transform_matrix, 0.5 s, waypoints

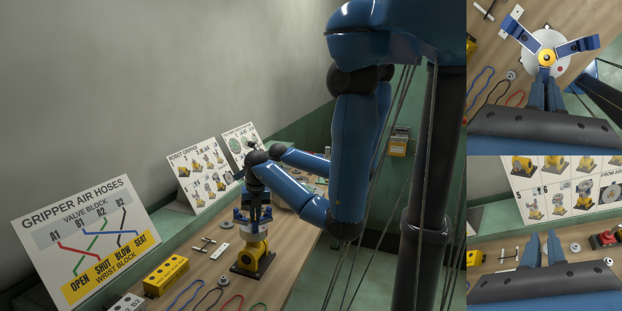R 581 -128 1060, 82 1 -58, 2 -100 0, 17. L 384 106 1014, 9 -15 -98, -85 -53 0, 9. Base. Camera -56 989 1542, 49 -82 -29, -86 -50 -3
right matrix: 0.578 0.017 0.816 0.581 0.011 -1.000 0.013 -0.128 0.816 0.002 -0.578 1.060; gripper: 0.017
left matrix: 0.522 -0.848 0.093 0.384 -0.835 -0.530 -0.147 0.106 0.174 -0.002 -0.985 1.014; gripper: 0.009
base: 0.000 0.000 0.000

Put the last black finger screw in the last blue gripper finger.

right matrix: 0.579 0.017 0.815 0.582 0.012 -1.000 0.012 -0.128 0.816 0.002 -0.579 1.059
left matrix: 0.520 -0.849 0.093 0.385 -0.836 -0.529 -0.148 0.106 0.175 -0.001 -0.985 1.005; gripper: 0.000
base: 0.000 0.000 -0.001
